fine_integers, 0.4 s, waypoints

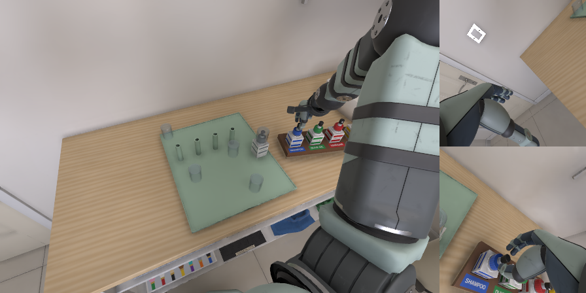R 408 -557 128, -1 0 -100, 76 -65 -1, 26, tips 13 20 104, 20 59 105, 5 59 105, -8 33 55. L 457 325 204, 0 0 -100, -100 0 0, 81, tips 13 10 103, 18 -89 104, 3 -89 105, -11 -90 102. Base. Head -33 48. Camera 120 -44 599, 56 -36 -75, -54 -84 0
40850,-55698,12814,-28525,-13077,88,2626,1291,2009,10433,1992,5890,10518,522,5900,10489,-832,3337,5535,45745,32517,20374,22204,-22211,-37,8060,1262,1027,10332,1775,-8898,10427,336,-8947,10526,-1055,-9014,10208,0,0,0,-5742,8448

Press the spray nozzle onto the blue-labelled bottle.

40739,-55656,12650,-28529,-13079,80,2584,1283,2168,10445,2001,5778,10523,542,5783,10486,-834,3319,5537,45703,32539,20385,22204,-22208,-22,8060,1259,1026,10332,1776,-8897,10428,336,-8946,10526,-1057,-9014,10208,-9,6,-1,-5742,8448
